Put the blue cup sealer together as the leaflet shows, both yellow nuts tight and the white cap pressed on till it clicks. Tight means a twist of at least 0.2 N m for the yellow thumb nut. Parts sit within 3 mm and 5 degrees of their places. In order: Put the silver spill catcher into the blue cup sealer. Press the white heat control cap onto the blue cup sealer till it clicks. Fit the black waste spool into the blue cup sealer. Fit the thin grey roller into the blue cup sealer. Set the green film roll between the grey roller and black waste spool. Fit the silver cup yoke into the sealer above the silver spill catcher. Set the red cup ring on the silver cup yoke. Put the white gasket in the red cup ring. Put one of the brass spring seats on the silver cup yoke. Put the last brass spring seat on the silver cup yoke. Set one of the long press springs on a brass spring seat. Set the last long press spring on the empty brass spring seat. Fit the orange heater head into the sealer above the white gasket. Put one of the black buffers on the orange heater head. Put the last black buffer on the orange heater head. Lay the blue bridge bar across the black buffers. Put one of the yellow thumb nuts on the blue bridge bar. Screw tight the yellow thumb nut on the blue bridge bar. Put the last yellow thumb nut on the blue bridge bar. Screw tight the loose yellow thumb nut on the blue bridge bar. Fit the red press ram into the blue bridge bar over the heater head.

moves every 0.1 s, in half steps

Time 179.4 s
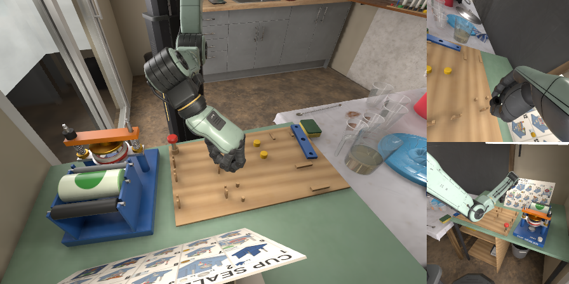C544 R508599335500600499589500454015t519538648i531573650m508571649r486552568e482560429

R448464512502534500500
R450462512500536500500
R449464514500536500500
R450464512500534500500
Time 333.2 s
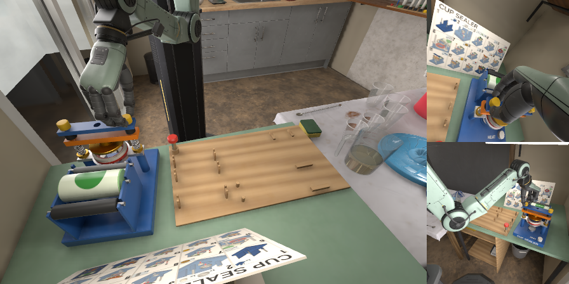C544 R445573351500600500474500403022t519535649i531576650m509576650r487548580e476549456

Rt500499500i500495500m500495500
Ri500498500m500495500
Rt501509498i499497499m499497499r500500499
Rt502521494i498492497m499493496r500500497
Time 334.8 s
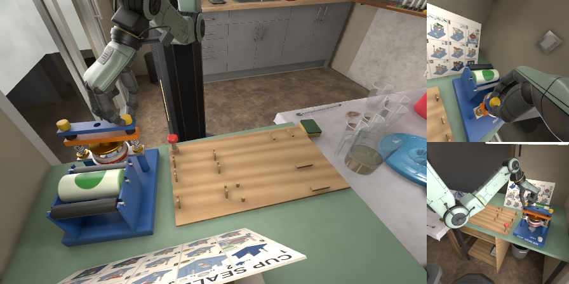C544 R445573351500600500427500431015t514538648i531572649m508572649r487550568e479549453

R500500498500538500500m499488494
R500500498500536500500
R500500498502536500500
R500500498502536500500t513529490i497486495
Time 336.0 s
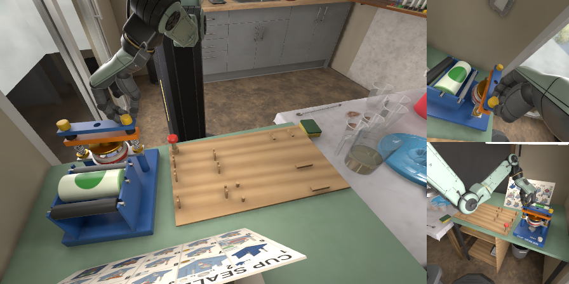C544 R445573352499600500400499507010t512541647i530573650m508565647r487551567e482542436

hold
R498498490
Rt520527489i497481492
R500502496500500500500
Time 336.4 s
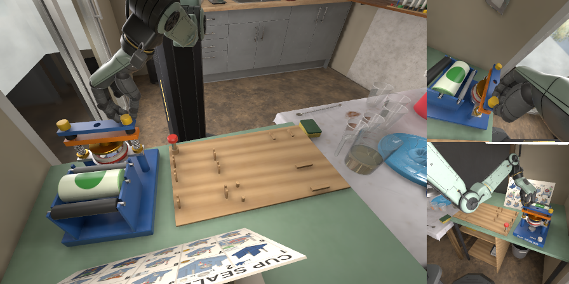C544 R445573352500600500400500509009t513541647i530574650m508565647r487551567e482542435

Rt521527489
hold
Ri498479492m500501500
R498500492
R498500490500498500500t510513496i498489496m500500501
R499498484500494498500t499500500i499500500m500499500
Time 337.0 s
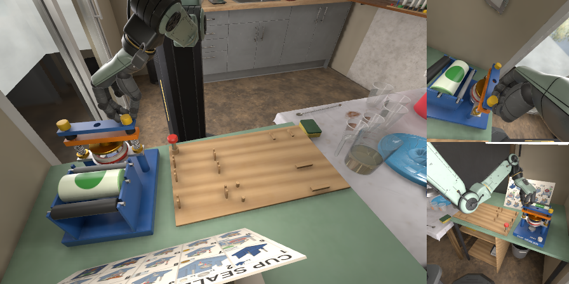C544 R445573353499600501400499509008t516542647i532575650m508564646r487551567e482542436

R497498482498484498500t499500500i499501500m500499500
R499498486498468500500t501500500i499501500m500501499
R500498490498448500500t503500500m500502500
R500498490498430498500i499501500m500503500
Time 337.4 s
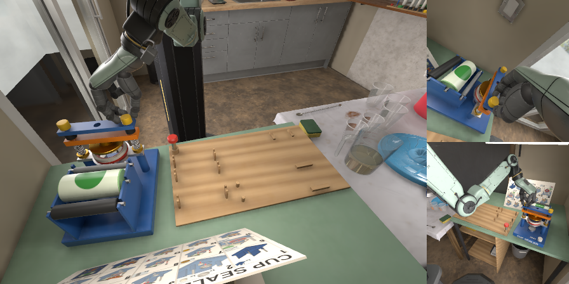C544 R445573352500600501400500491012t512539647i530577650m507564646r487551567e481545441

R500500490500420498500t503496500i500505500m501507501r500500501
R500498490498420500500t505494501i500507500m501515503r500498506
R502498492498422500500t506494501i501505500m501518504r500499506
R502502496498426500500t506495501i501500500m501514503r500499506
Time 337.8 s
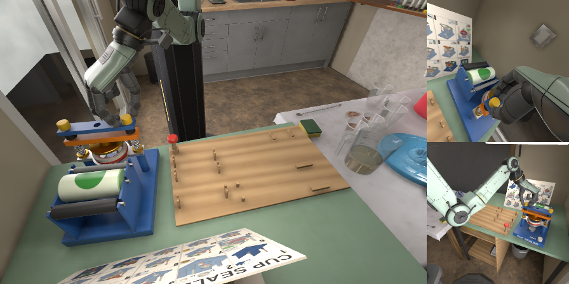C544 R445573351500600501426500433028t518533648i530583650m508578648r487550572e479548452

R502500500498430500500t502499501i501497500m500503502r500499506
R500500504498434498500i500497500m500498500r500499505
R498498502498442498500t499502500i500498500r500499504
R498500500498460500500
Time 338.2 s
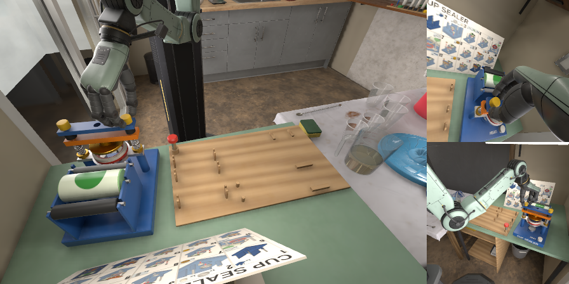C544 R445573351500600500467500406029t520532649i531580650m508581650r487549579e476549456

R500500498498482500500m500499500
R502500500
Ri500499500m500500501
Rt500503500i500496500m500497500
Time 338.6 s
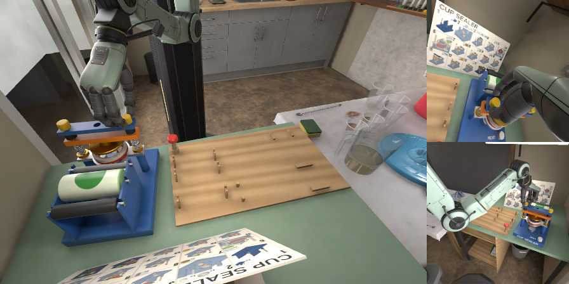C544 R445573351500600500475499403028t520533649i531580650m508580650r487548579e476549456

Rt500505500i500494500m500495500
Ri500494500m500494500
Rt499500500i500494500m500495500
Ri500499500m500495500
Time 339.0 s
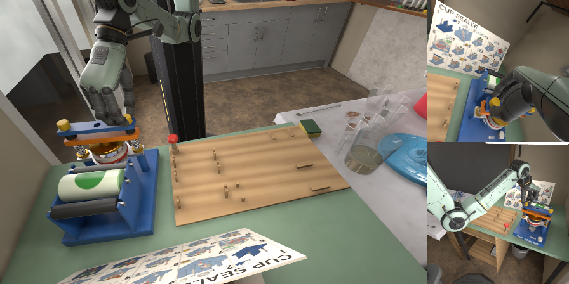C544 R445573351500600499474499403020t520534649i531574651m508574650r487548579e476549456

Rm500497500
Rt501514497i499493498m500495498r500500499
Rt502525493i498487496m499491496r500500496
Rm499491495
Ri498487496m499490496r500500496
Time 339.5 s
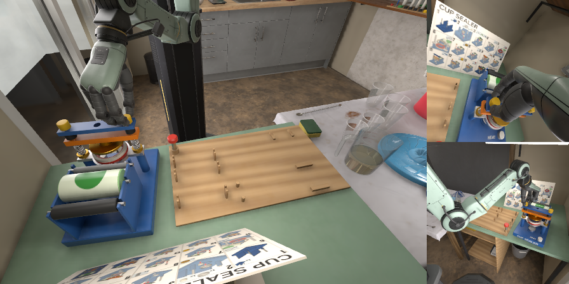C544 R445573351500600499474499403016t519537649i531573650m508572650r487548576e476549456

R500500500500510500500m500490496r500500497
R500500500502524500500t503522493r500500497
R500500500502534500500r500501497
R500500500500536500500
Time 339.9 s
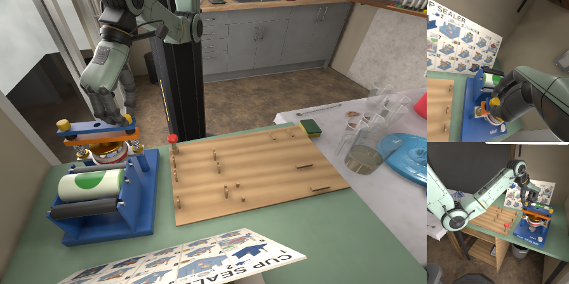C544 R445573351500600500456500410016t517537649i532571650m509572650r487549572e477549456

R500500500500536500500t505523493r500501497
R500500500500536500500t507524492m499489495r500501497
R500500500500536502500t509527491i497487496m499487494r500501497
R498500502500538502500t511530489i496486495m498485493r500501498
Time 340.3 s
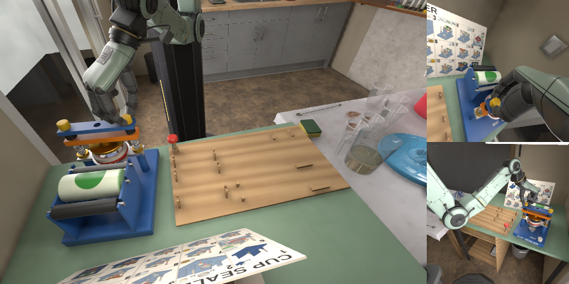C544 R445573351500600499433499425015t513538648i532570650m509573650r487550568e479549455

R498500500500538500500t513531488i496485494m498484492r500501499
R498500500502536500500
R498500502502536500500t515531489m500485493
R498500500502538500500
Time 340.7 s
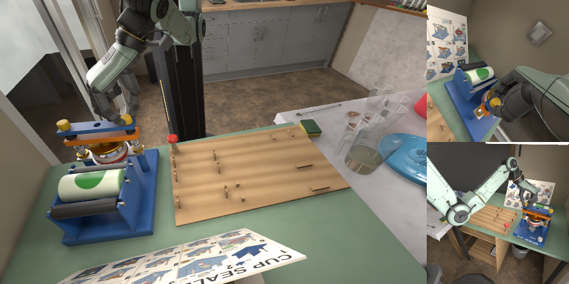C544 R445573351500600499418500443014t513538648i532570650m507572650r487551568e480548451

R498500500502538500500
R498500502500538500500t517531488
R498500502500538500500
R500500500502538500500
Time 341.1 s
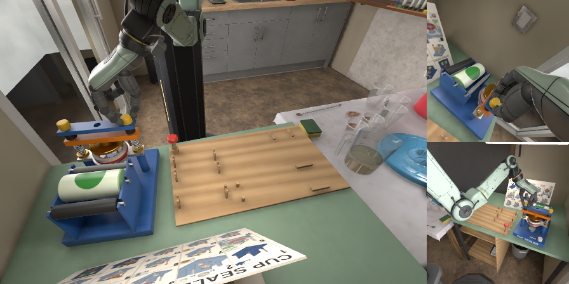C544 R445573351500600499404500472013t513538648i532571650m508570649r487551568e481546445

R500498500502538500500t519531488i496484493
R500498496502536500500
R502498494500536500500t519531488i495481493m499491496
R502498492500536500500t519531488i495480492m499494497
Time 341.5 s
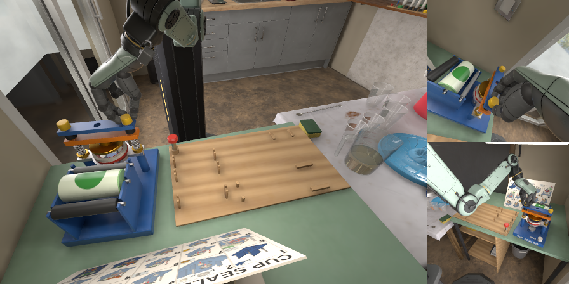C544 R445573352499600500400499496011t514539648i532573650m507566647r487551568e482543439

R500498492500528500500
hold
Rt520530488m500496499
R498498490500500498500
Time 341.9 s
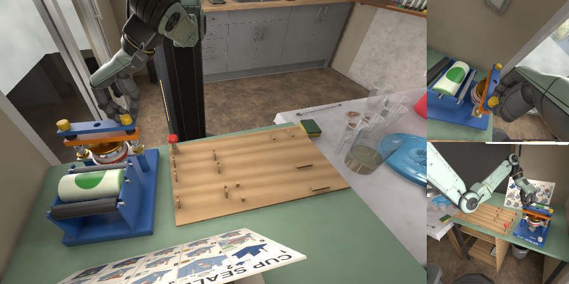C544 R445573352499600500400499509010t514540648i530573651m507564647r487551568e482542435

hold
Rt517529489m501499499
Rt510514497i499490497m500499500
Rt500499500i500500501m499500500
R500496488i500501500m499500500
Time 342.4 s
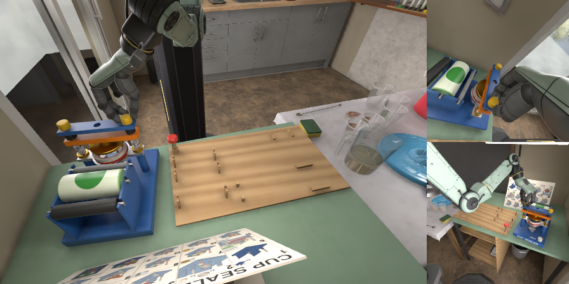C544 R445573352500600500400500509012t512538648i531574651m506564647r487551568e482542435

Rm500501500
Rt502500500i500501499m501501500
Rt502499500i500501500m501502500
Rt503496500i499505500m500507500r500499501
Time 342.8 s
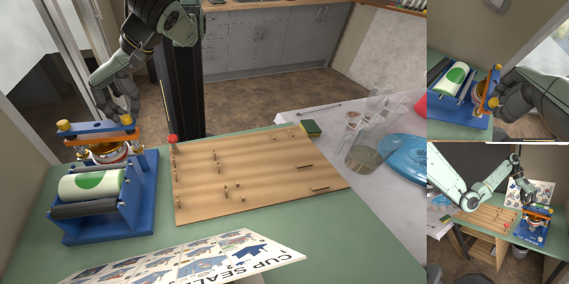C544 R445572352500600500400500510017t513536648i531576651m507567648r487551568e482542435

Rt505494500i500505499m501513500r500498506
Rt507494500i500503499m501514501r500497508
R500502498t504498501m502510502r500498508
Rt502501501m501502502r500500506
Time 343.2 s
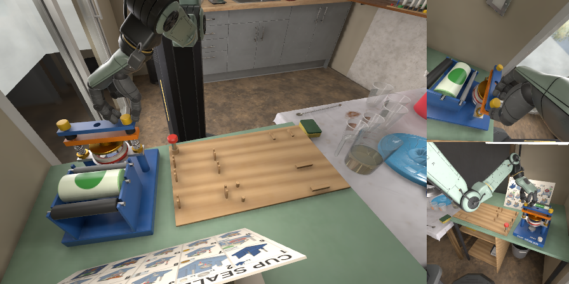C544 R445573351500600500400500509031t519530648i530580650m508582649r487548577e482541434

hold
R500500502r500500502
R500500502t500501500m500499500
hold
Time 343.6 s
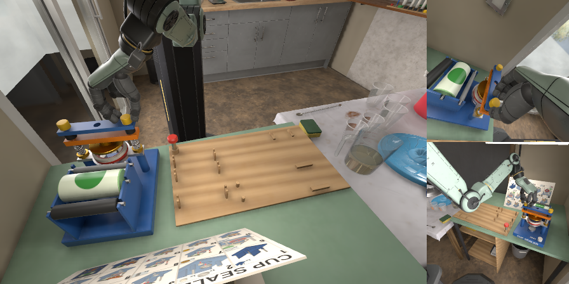C544 R445572351500600500400500509029t520532649i530580650m508580650r487548579e482541434

hold
R502486508500498500500t500498500i500502500m500502500
R499474520500494500500t500494500i500505500m500505500
R499480540500484500500t500492500i500507500m500507500
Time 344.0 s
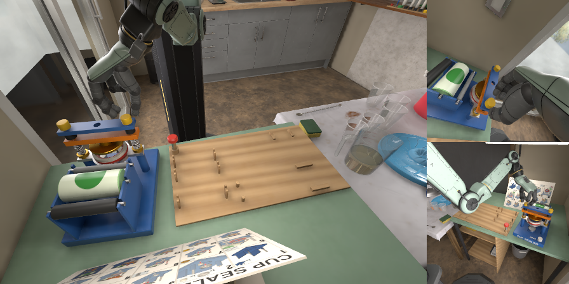C544 R445570353500600500400500506033t519530649i530582650m508582650r487548579e482542436

R498494558500474500500
R503508572500468500500t500497500
R511520572500464500500
R522534555500462500500
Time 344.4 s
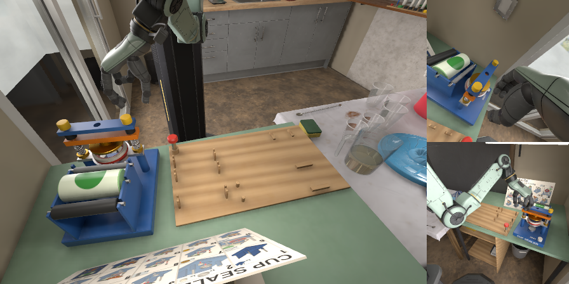C544 R446572369500600500402500479044t519524649i530587650m508587650r487548579e482549455

R533546535500462500500
R543558522502464500500
R549566516500464500500
R551570516500464500500
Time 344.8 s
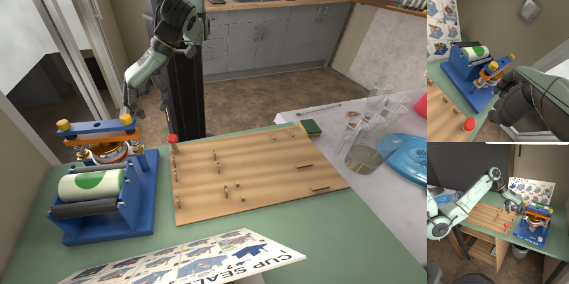C544 R456585374500600501412500452044t519524649i530587650m508587650r487548579e484552473

R549570516500464498500
R542568514498470498500
R530566509498478500500
R516560505498488500500
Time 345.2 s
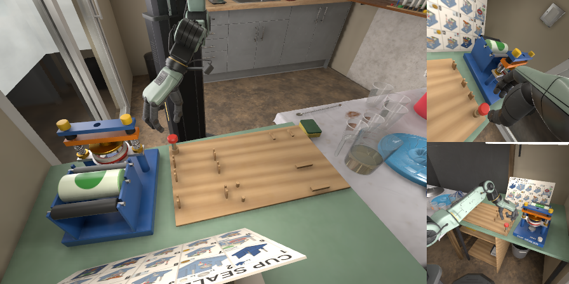C544 R464600376499600500424500435044t519524649i530587650m508587650r487548579e485552484

R506552502
R502530500500500498500
hold
hold
hold
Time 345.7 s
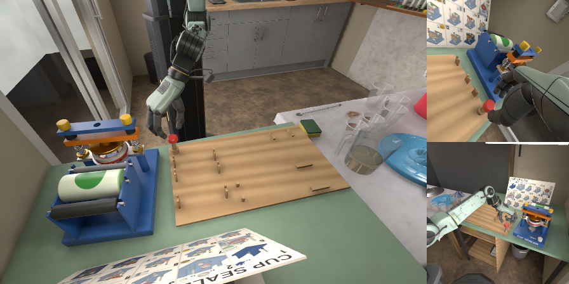C544 R465605377500600500424500435044t519524649i530587650m508587650r487548579e485552485

hold
R500500500
hold
R500500498
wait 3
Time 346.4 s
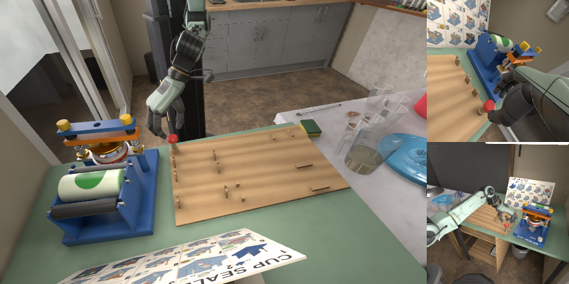C544 R465605376500600500424500435044t519524649i530587650m508587650r487548579e485552485

R498514498
R496528496
R498532498
R498528500t500503500i500498500m500498500
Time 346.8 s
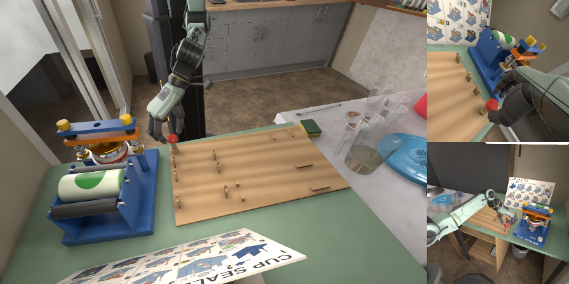C544 R464611376500600501424500435044t519524649i530587650m508587650r487548579e485552485

R500522500t500507500i500495500m500495500
R500518500m500495500
Rt500505500i500495500m500495500
Rt500505500i500495500m500495500
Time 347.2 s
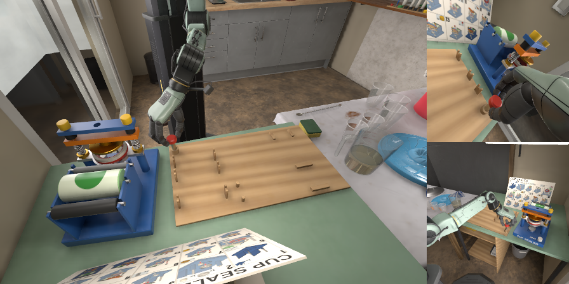C544 R464614376500600500424500435032t519531649i530582650m508582650r487548579e485552485

Rt500500499i500495500m500495500
Rt500502500i500499500m500499500
Rt501508498i500498499m500498499r500500499
Rt501515497i499496499m499496498r500500496
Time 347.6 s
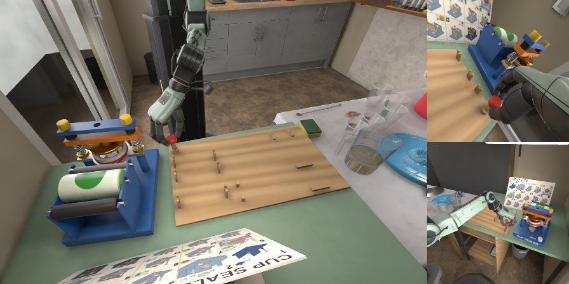C544 R464614376500600500424500435029t520532649i531580650m508580650r487548579e485552485

Rt501517496i499493498m499493497
R500500500r500500496
Ri499492498m500492497r500500497
Ri499492498r500500497
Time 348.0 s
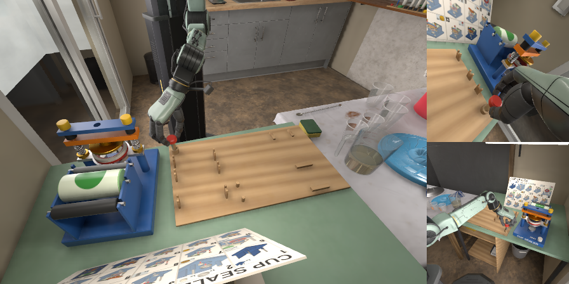C544 R464614376500600500424500435028t519533649i531580650m508579650r487548574e485552485

Rr500501497
Rr500501497
R500496500
R500476500r500501497
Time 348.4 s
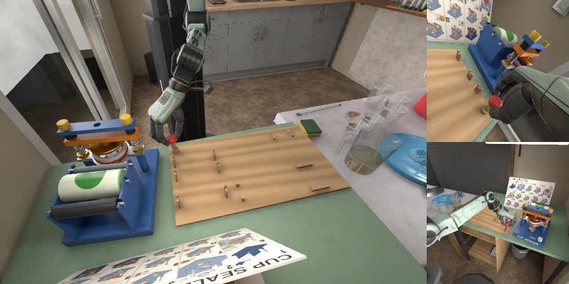C544 R464614376500600500424500435028t519533649i531580650m508579650r487549570e485552485

R500450500
R500424500
R498406500t501516496r500502499
R490398498
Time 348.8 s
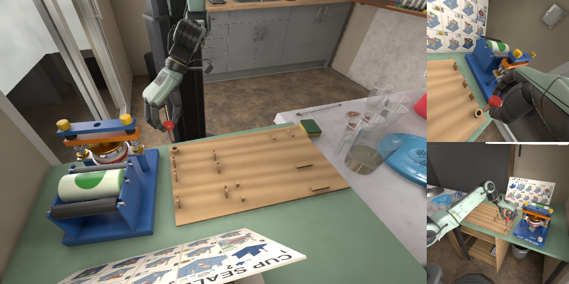C544 R464595376500600500424500435028t519533649i531580650m508579650r487551568e485552484

R478400493500498500500
R460410487500488500500
R445418482502480500500
R435424482502478500500
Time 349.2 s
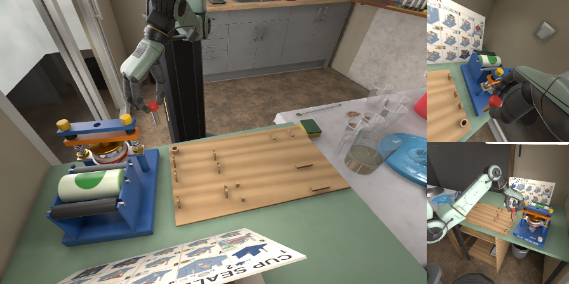C544 R454576373500600500431500427028t519533649i531580650m508579650r487552568e484552477

R429426479500478500500
R427428479500478502500
R429430477500478502500
R431436467500476502500
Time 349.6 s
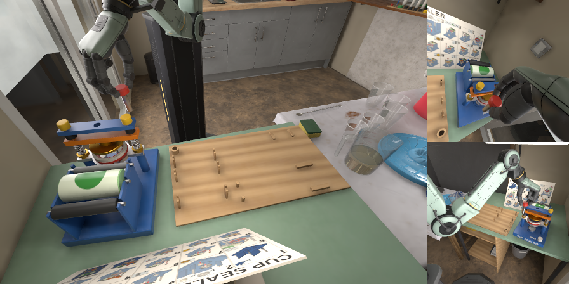C544 R438560368500600500446500416028t519533649i531580650m508579650r487552568e479551464

R436446456502474500500
R444466436500476500500
R459486422500480500500
R477500431500484502500
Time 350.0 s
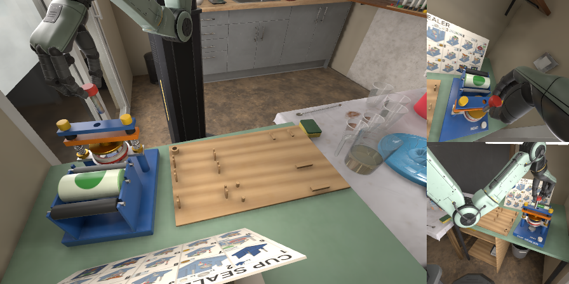C544 R427554353500600501461501408028t519533649i531580650m508579650r487552568e468545447

R490506452498488502500
R499506476
R502502494
hold
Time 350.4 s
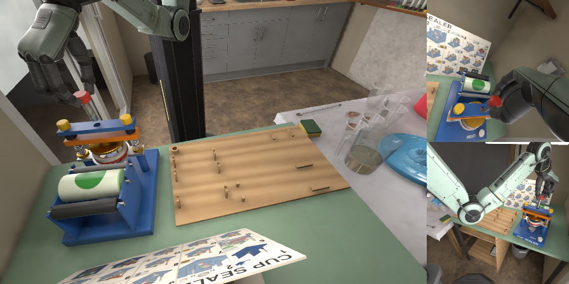C544 R426555348500600501465500406028t519533649i531580650m508579650r487552568e466543443

hold
hold
hold
hold
hold
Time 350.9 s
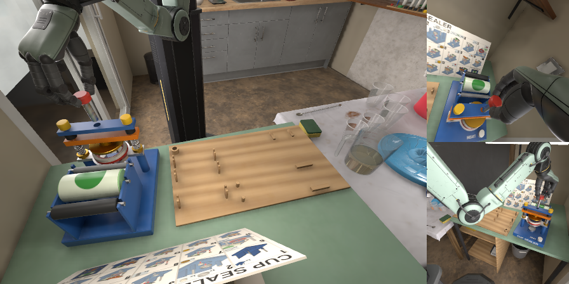C544 R426555348499600500465500406028t519533649i531580650m508579650r487552568e466544443

hold
R500508502496500500500
R502516504494500502500
R502518504
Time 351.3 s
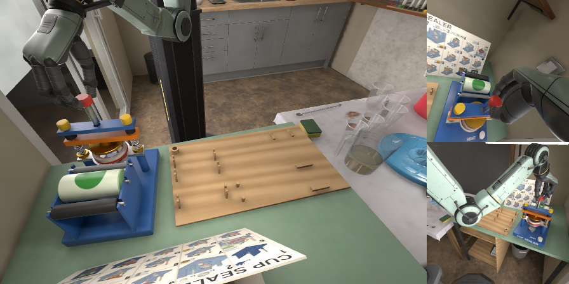C544 R426557349499600498465498406028t519533649i531580650m508579650r487552568e467545446

R502516502
R500516500
R500522500
R500532502
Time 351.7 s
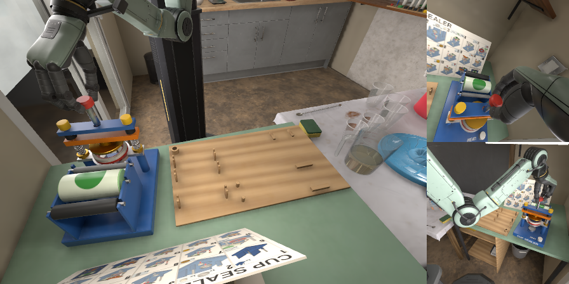C544 R426560348498600497465497406027t519533648i531580650m508579649r487552568e468545447

R500534502
R502532502i498490498m500495499
R502520500t501509498i498490498m500497500
R500512500m500497500
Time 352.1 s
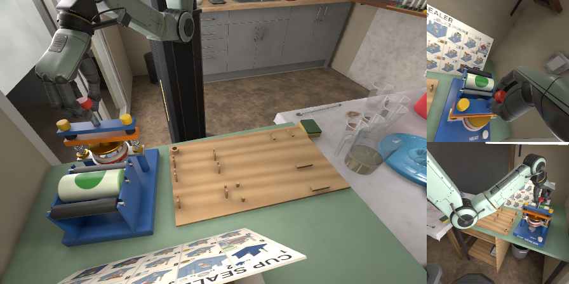C544 R427566349499600498465497406010t520544646i529573649m508573648r487552568e469546449

Ri500494498m500497499
Rt501506499m500496499
hold
Rt501505499i499497500m500498500
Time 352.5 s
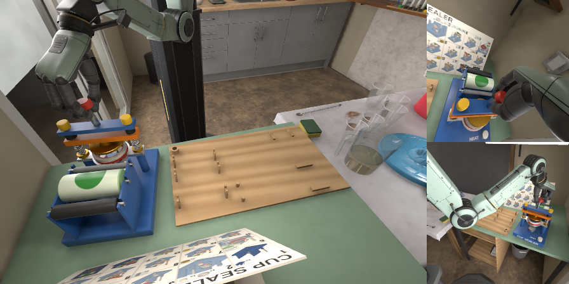C544 R426566349499600498465497406008t519544647i530572648m508571648r487552568e469546449

R502500500t500501500i500499500m500500499
R502502500t500499500i499500500m500501500
Ri500500499m500501500
Rt500499499i500501499m500502500
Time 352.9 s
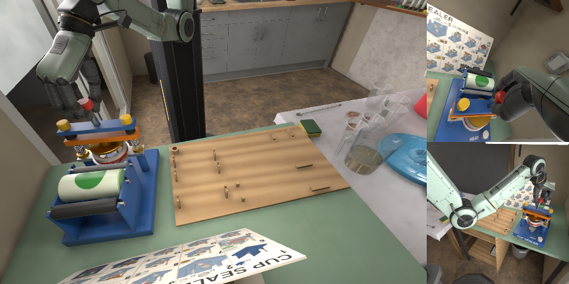C544 R427567349499600498465497406011t519542647i530573648m508572648r487552568e469546449

Ri500502500
Rt500497500i500504501m500504500
Rt500490501i500509501m500509501r500498503
Rt500484501i501514501m500513501r500499506
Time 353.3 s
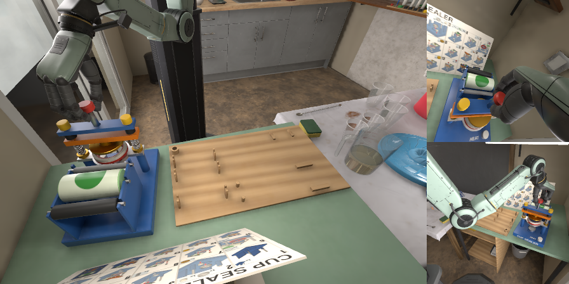C544 R427567349499600498465497406026t519535647i530580649m508580649r487551569e469546449

Rt500483501i501513501m500513501r500499506
Rt501487501i501509501r500499507
Rt500497501i500500501m500501501r500498505
R500496500t500503501i500497500m500498501r500498505
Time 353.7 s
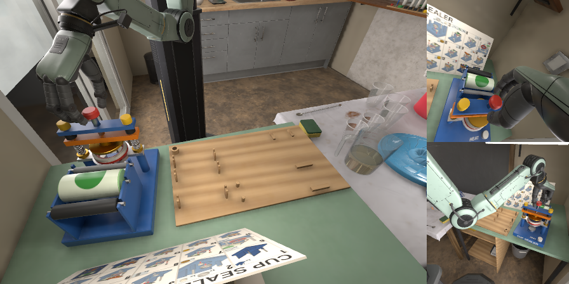C544 R427566349499600498465497406050t520521648i531591650m508590650r487549577e469546449

R500480500t500505500i500496500m500497500
R506462502t500499500i500502500m500502500
R524462505t500494500i500506500m500506500
R546472506t500491500i500509500m500510500
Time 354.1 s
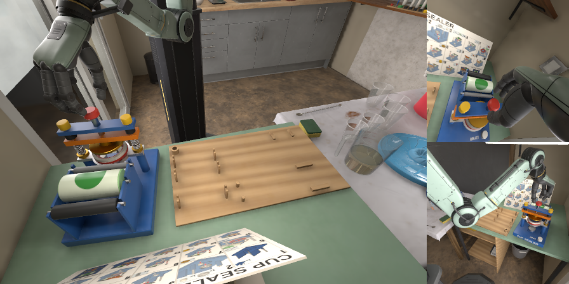C544 R430559349499600497465497406052t519521649i531592650m508592650r487548580e469546448

R572484509t500489500i500510500m500511500
R590490511t500489500i500511500m500511500
R596492514502498498500t500489500i500511500m500510500
R596492514t500489500i500511500m500510500
